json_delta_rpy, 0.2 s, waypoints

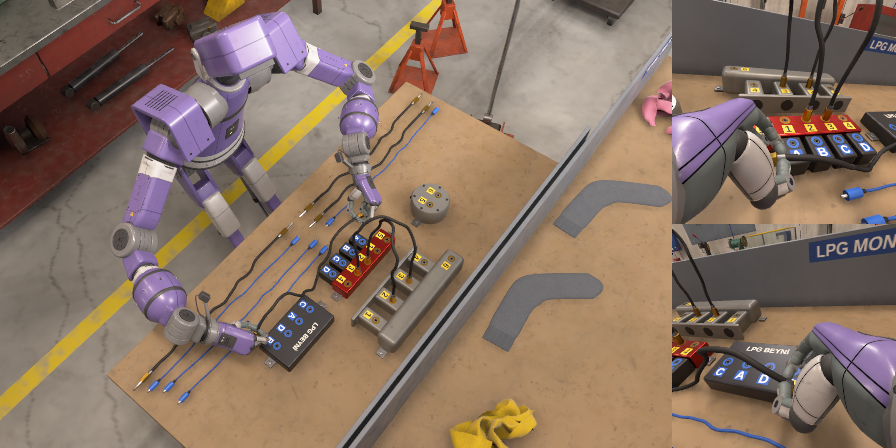R 509 -394 70, -2 67 -74, 100 3 0, 0, tips 18 37 105, 19 55 107, 6 45 63, -10 43 56. L 489 33 60, 3 -68 -73, -100 -4 0, 0, tips 17 -36 106, 19 -55 108, 6 -45 62, -10 -44 55. Base. Camera 1137 -776 1639, -36 41 -84, 77 64 -3

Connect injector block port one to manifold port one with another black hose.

{"right": {"position": {"x": 12.5, "y": 45.1, "z": 22.2}, "rotation": {"roll": 6.0, "pitch": 0.2, "yaw": -3.5}, "thumb": {"thumb_x": 3.7, "thumb_y": 26.0, "thumb_z": -19.4}, "index": {"index_x": 6.1, "index_y": -26.1, "index_z": -21.2}, "middle": {"middle_x": 0.0, "middle_y": -0.8, "middle_z": 0.6}, "ring": {"ring_x": 0.0, "ring_y": -0.8, "ring_z": 0.7}}, "left": {"position": {"x": 18.0, "y": -7.9, "z": 17.2}, "rotation": {"roll": -6.0, "pitch": 0.0, "yaw": 0.0}, "thumb": {"thumb_x": 3.0, "thumb_y": -20.0, "thumb_z": -13.0}, "index": {"index_x": 4.0, "index_y": 20.0, "index_z": -14.0}, "middle": {"middle_x": 0.0, "middle_y": 0.0, "middle_z": 0.1}, "ring": {"ring_x": 0.0, "ring_y": 0.0, "ring_z": 0.1}}, "base": {"forward": 0.0, "left": 0.1, "turn_left": 0.0}}
